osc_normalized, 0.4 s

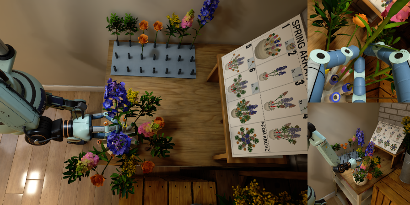R 487 -177 252, 97 13 -21, 16 -98 13, 10, tips 0 -8 144, 12 9 147, -13 9 147. Base. Camera 589 -324 955, 4 32 -95, 100 1 4

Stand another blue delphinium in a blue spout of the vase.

[0.022, 0.027, -0.027, 0.032, 0.004, -0.001, 1.00, 0.000, 0.000, 0.000, 0.000, 0.000, 0.000, 0.000, 0.000, 0.000, 0.000, 0.000, 0.000]
